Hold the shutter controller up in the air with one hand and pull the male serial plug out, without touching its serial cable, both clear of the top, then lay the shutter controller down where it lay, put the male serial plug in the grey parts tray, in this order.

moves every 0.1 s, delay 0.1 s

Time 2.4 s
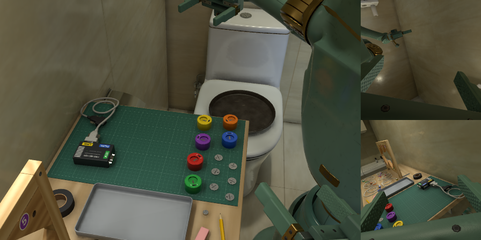C542 R509615482432507427427503569110e608646506 L539608336464507593415457470110e626628275

hold
R497502495501499499500 L499500502499500501500
R493505487501497499500 L496502504497500502500
R486509476502494498500 L492504507495499504500
R479513466504491496500 L489506509493499505500
R475517457505489495500 L486508512491499507500
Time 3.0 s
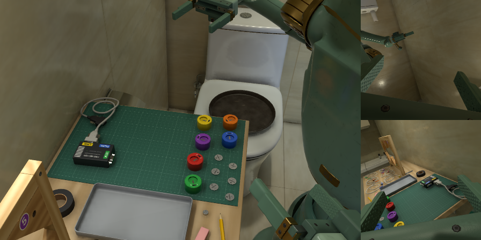C542 R503619473439512422422504562110e601645511 L536609339462512592417451473110e622629276

R472519453505488495500 L482510514489499509500
R471519451505488494500 L480511516488498510500
R471519451506488494495 L479512517487498510483
R471520452506491493500 L479511518486498511500
R470520452507494492494 L479511517486498511468
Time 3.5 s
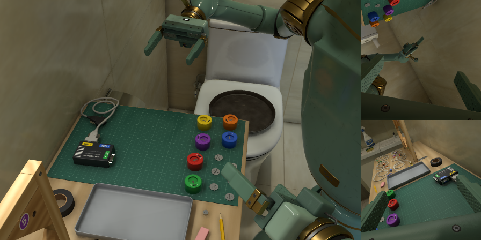C542 R487629446459526412411508544105e572639522 L525616348457524587429431484110e611629277

R469520453508500490500 L479512517486498511500
R468521453509506488496 L478512517486497511460
R473518462509509489500e442456500 L481509514488498509460
R483511477507509492500e461468496 L487506510492498506469
R489506486505509494500e474481494 L491505507494499505500
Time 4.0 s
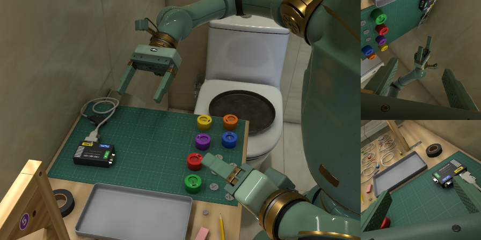C542 R472639425460546421417518553096e541619524 L514621355449535579443418499063e601628280

R491505489504509495500e477481493 L493504507495499505500
R490506489505509495496e478483493 L491504506495499504485
R488508489506512494500e478507485 L489505509493499505500
R486508488507516492500 L485508512490498508500
R486508487508519491495 L482509514488498509485
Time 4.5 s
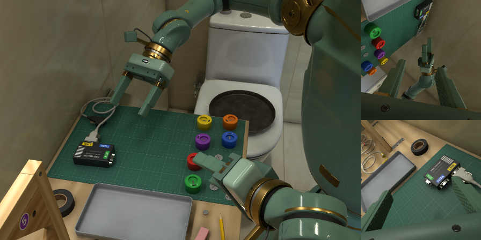C542 R466643419451558435432521570092e529620517 L508625360444539573452413509047e595628282

R487507487509522491500 L480509515487498510500
R488507489509523491500 L480510516487498510500
R490506490509522491500e469503462 L481509515488498510500
R493505491508519492500e469480472 L482508513489498509500
R494506492508519492500e467461474 L483507513489498509500
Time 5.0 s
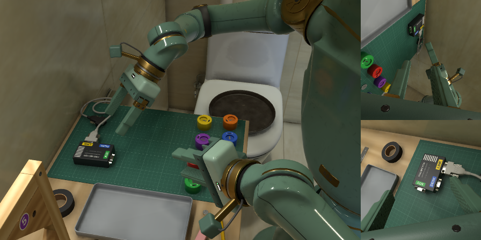C542 R460647412443575467468516593087e512625498 L498630368435543563467410528032e585626288

R492507493509521491500e468458470 L483508514489498509500
R491506494509521491500e473466464 L483508512489499508500
R493505493509521492500e478475461 L485507511490499508500
R495504493507518493500e483481464 L488505509492498507500
R496502494506513494500e488483471 L491504507495499505500
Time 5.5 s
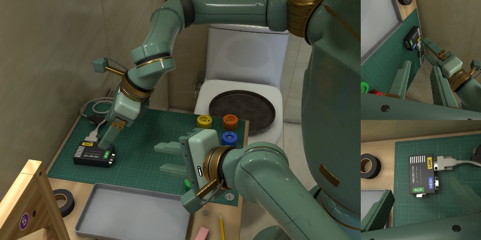C542 R456651409449586500507504600087e499608479 L489634375427543553480412544032e577627295

R498501497504508496500e494489483 L494502505497499503500
L498500503498499501500
hold
R501500500500500500500
hold
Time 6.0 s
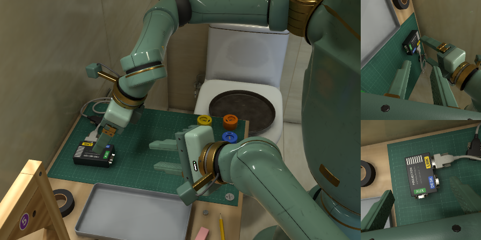C542 R455651408452587507514500599087e497605475 L488635376426543551481413547032e575627296

R500503500
R498510502e500499501
R497519503e500498501
R495525503e500500500
R495527502499501500500e500502499
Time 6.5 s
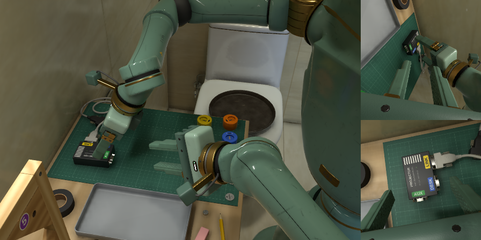C542 R453659409452587507514500599087e497605475 L488634376426543551481413546032e575627296

R496525501e499501497
R497519501500500500500e499501497
R498513501e500501498
R499509500e500500499
R500505500 L501500500
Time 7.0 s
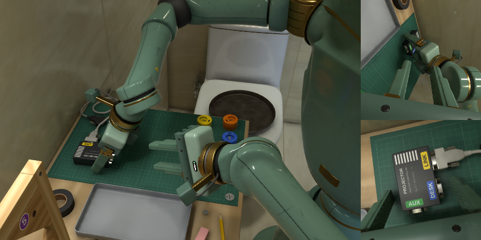C542 R451668409452587508515500599087e497606473 L488634376426543551481413546032e575627296

R500502500500500500460
R501500500500500500460
R501500500500500500460
R501499500500500500490
R500496500500500500490
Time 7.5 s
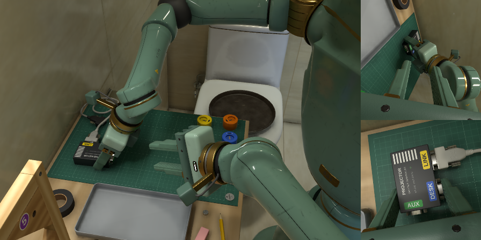C542 R451669409452587508515500599062e497606473 L488635376426543551481413546032e575627296

R500489500500500500490
R502479500499497501500
R504469498498492502500
R507469497497487503500
R509478495495481504500
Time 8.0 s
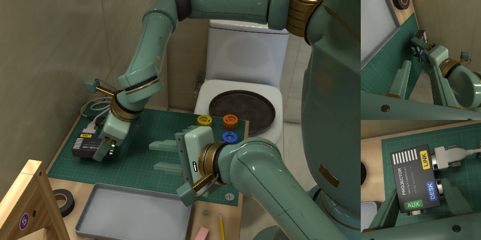C542 R453658408450586500504503600062e497601478 L488635376426543551481413546032e575627296

R511486493494476504500
R513491493494475505500
R513494494494476505500
R513495493493475505500
R514495493493475505500
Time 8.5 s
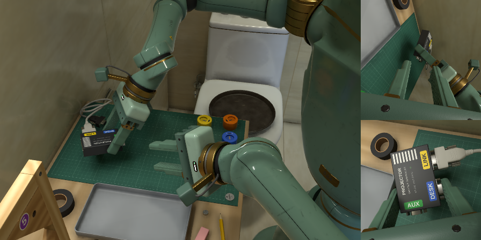C542 R459654404450580468460512591062e504603493 L488635376426543551481413546032e575627296

R515495494493475505500
R515495494494475505500
R515496494494474505500
R515496494493474505500
R516495495493475504500e509498512
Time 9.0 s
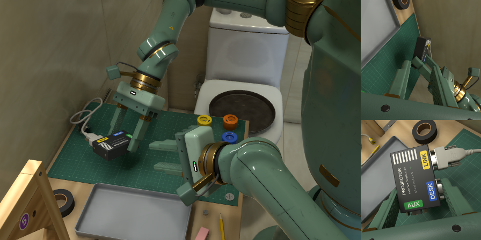C542 R467652401466571439422515561062e510605503 L488635376426543551481413546032e575627296

R516495495493475504500e506496508
R515495495494476505500
R515495496494475505500
R516496497493475505500
R516496497493475505500
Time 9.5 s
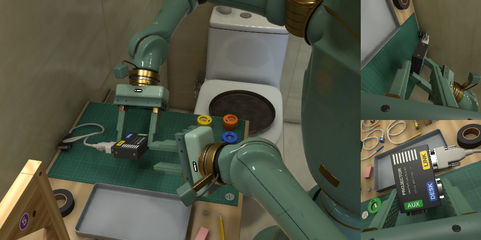C542 R475650398493561421402512517062e512605505 L488635376426543551481413546032e575627296

R516496497494475505500
R516495497493475505500
R516495497493476504500
R515496498494478504500
R512497499496483503500
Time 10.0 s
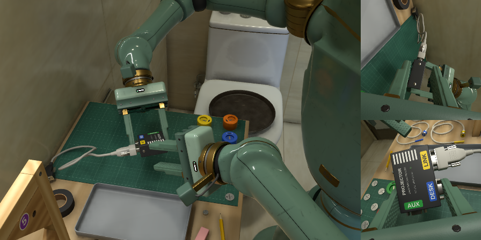C542 R484648397525553419404503472062e510609502 L488635376426543551481413546032e575627296

R508498499497489502500
hold
hold
hold
hold
L494504504500501500500
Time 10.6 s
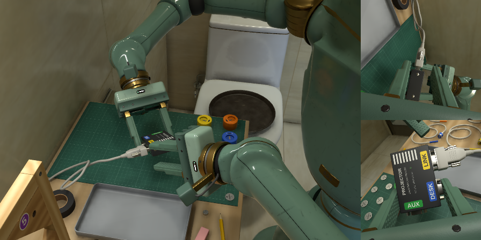C542 R486647397532551420407500463062e509610500 L488635376426543551481413546032e575627296

L486508509500501499500
L481512513
L479513514500500499500
L481512513
L484510511
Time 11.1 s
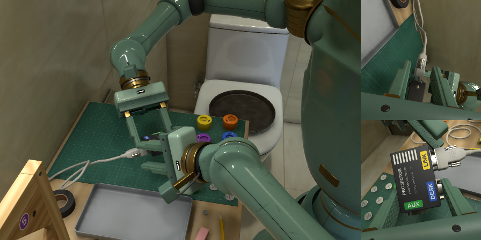C542 R485647397532551420407500463062e509610500 L479640382427545552480414547032e569628304

L489507509500500500500
L493504506
L496502503
L498501502
hold
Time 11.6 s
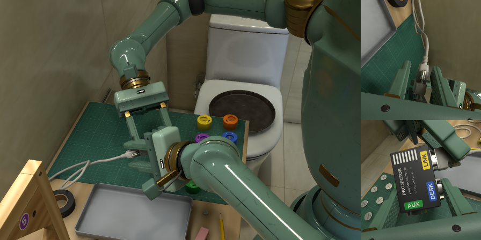C542 R485647397532551420407500463062e509610500 L474643385427545552480414547032e566629309

hold
L501500500500500500468
hold
L500499500
hold
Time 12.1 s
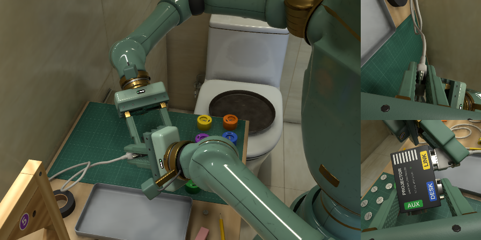C542 R485647397532552420407501463062e509610500 L473644386427545552480414547015e566629309

hold
L498500499
L496500498
L494500497
L492500496
